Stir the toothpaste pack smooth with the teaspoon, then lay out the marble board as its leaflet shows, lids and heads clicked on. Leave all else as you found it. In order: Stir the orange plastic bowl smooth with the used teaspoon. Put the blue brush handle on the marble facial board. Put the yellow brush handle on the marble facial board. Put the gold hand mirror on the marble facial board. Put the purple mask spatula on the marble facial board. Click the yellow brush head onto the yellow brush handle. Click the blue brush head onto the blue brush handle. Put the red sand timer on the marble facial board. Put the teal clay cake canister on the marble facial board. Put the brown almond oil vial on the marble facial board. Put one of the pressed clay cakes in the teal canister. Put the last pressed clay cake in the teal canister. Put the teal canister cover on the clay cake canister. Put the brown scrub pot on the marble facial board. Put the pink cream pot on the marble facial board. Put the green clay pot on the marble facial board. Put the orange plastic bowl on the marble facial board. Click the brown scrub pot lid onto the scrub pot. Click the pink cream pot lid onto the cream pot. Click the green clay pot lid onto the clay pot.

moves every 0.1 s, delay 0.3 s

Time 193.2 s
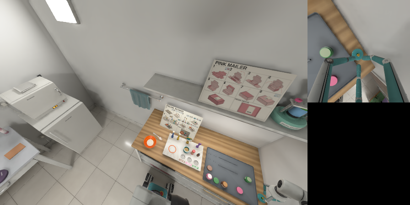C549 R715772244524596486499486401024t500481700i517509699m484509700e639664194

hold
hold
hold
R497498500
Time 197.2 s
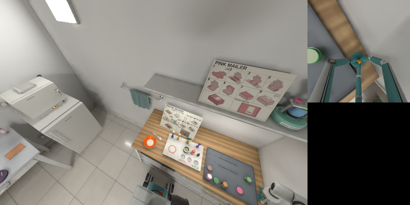C549 R717786243527596487504485401009t500490698i511507699m491505699e640667201

R471436516500484500500
R463441521499483500500t500509497i486491494m515493494
R456449527499483500500t500511496i484490493m517492493
R448464532499482500500i483490493
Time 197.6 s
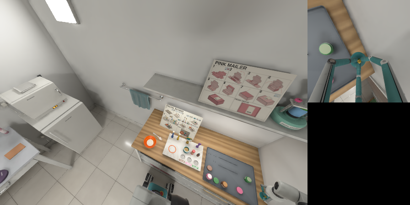C549 R712772246528596490515485402009t500490698i511507699m491505699e638664193

R443477535500482500500
R439488538500482501500e498501498
R437494539500483501500e500502503
R437497540500483501500e503502508
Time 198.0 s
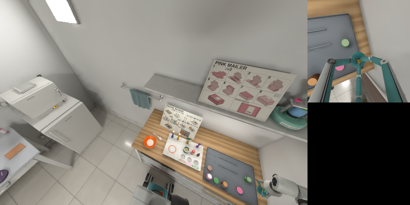C549 R699757255530595495533485407009t500490698i511506699m491505699e635662184

R436498540500483501500e505501512
R436499539500483500500
R436499539500482500500t500507498i488493495m512494495
R436499539500482500500
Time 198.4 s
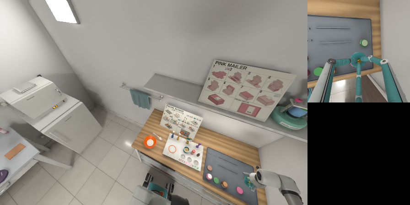C549 R681755267530595501550485415009t500490698i511506699m491505699e635663183

R437498539500482501500
R437499539500482501500
R437498540500482501500
R437499540500482501500t500509497i487492495m514494494e511497540
